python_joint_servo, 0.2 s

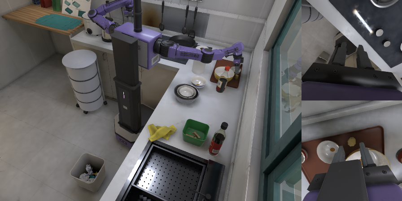R joints 83 74 92 55 48 92 -144, 494 -711 887, 5 -28 -96, -98 -18 0, 43. L joints 153 85 58 132 -11 -140 -31, 330 311 1080, 0 0 -100, 71 -70 1, 30. Torso joints 713. Base. Camera -1085 -899 1899, 59 40 -70, 57 -82 2
right.servo_j([1.446, 1.289, 1.607, 0.964, 0.846, 1.610, -2.514])
right.gripper.move(0.043)
left.servo_j([2.671, 1.481, 1.012, 2.301, -0.194, -2.440, -0.546])
left.gripper.move(0.030)
torso.move(0.713)
base.move(0.000, 0.000, 0.000)

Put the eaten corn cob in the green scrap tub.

right.servo_j([1.411, 1.271, 1.601, 0.928, 0.872, 1.542, -2.493])
left.servo_j([2.672, 1.483, 1.012, 2.302, -0.193, -2.442, -0.544])
